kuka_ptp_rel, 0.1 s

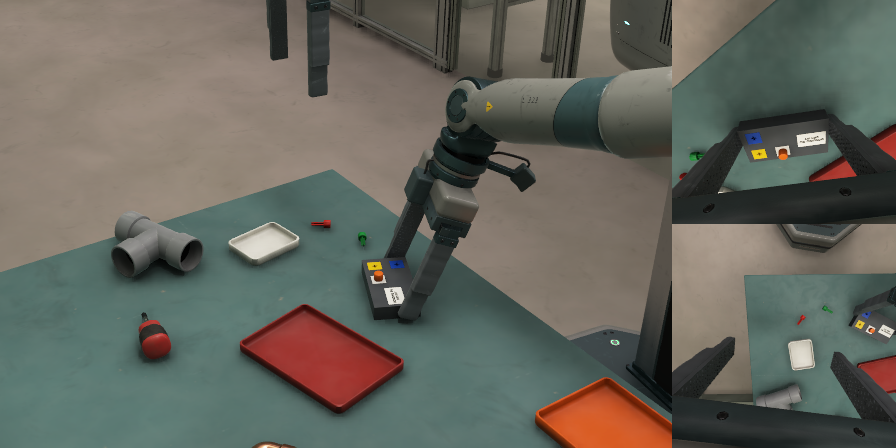R joints 102 25 -87 86 -80 98 -118, 651 -111 234, 0 0 -100, 0 100 0, 128. L joints 95 35 -113 116 64 -62 72, 607 127 17, 33 -10 -94, 30 95 0, 109. Torso joints 645. Camera 1130 1082 767, -35 -78 -52, -91 41 0

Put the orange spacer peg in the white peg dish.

R: PTP_REL {A1 -0.33, A2 -1.60, A3 -0.03, A4 -1.23, A5 0.32, A6 0.06, A7 0.41}
R: GRIP(88.0)
L: PTP_REL {A1 1.12, A2 0.19, A3 0.58, A4 0.23, A5 1.54, A6 -0.57, A7 -0.64}
L: GRIP(99.3)
